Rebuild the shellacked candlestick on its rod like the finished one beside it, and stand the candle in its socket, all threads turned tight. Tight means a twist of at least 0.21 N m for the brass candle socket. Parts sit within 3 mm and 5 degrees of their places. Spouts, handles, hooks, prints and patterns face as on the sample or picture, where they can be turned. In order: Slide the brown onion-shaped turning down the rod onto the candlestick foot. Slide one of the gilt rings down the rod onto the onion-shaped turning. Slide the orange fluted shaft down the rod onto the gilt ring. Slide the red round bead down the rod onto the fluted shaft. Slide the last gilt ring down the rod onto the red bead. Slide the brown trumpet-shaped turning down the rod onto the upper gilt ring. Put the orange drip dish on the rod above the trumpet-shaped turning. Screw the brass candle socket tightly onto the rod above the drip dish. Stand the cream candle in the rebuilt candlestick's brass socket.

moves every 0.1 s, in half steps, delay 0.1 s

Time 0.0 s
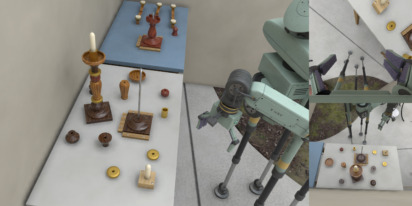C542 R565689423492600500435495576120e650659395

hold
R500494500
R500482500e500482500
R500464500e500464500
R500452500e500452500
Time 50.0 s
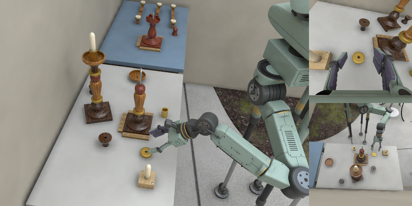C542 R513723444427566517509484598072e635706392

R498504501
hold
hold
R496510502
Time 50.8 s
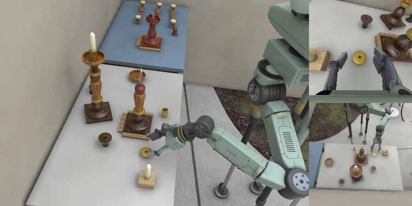C542 R511729444427567516508485599072e633709393

R486534504
R490524502
R494514502
R497506499
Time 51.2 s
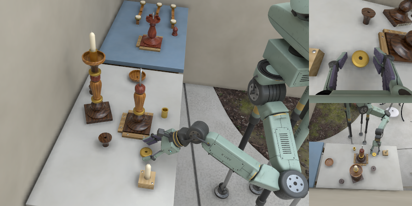C542 R507736445427567516508485599072e631713395

hold
hold
R500500500500500500468
hold
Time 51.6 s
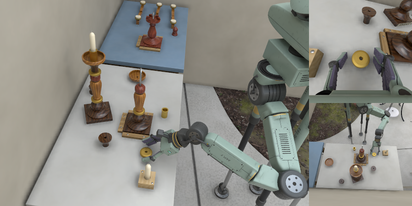C542 R507737445427567516508485599072e631714395

hold
hold
hold
hold
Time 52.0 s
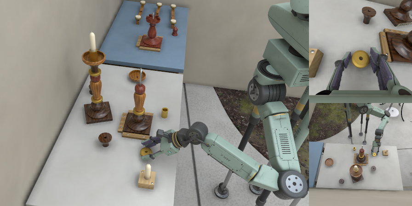C542 R507737445427567516508485599050e631714395

hold
hold
hold
hold
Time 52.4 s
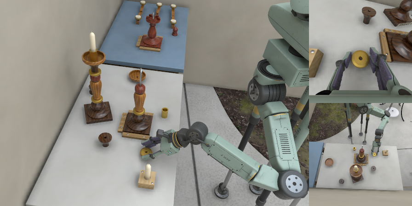C542 R507737445427567516508485599049e631714395

R498488501
R496470502500498500500
R493440505
R489420509
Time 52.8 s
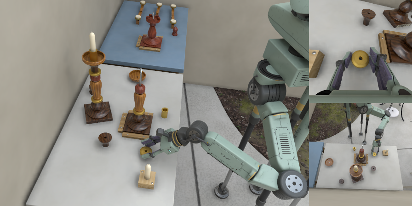C542 R507734445427567516507485599049e630713394

R484404513500498500500
R479396518e438438476
R479390522501498502500e435428480
R478390525501498502500
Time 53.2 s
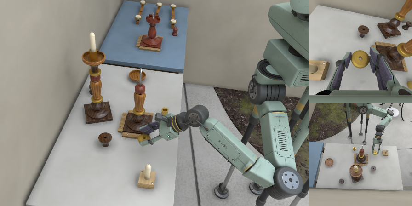C542 R504715448427567515506485599049e619702390

R480394526
R482392529500496500500
R485394532
R487396536500496500500
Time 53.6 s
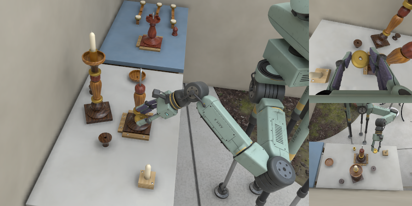C542 R500692453427567514504484599049e605686387

R489396540501496502500
R491396545
R496400552500496500500
R498406557500496500500
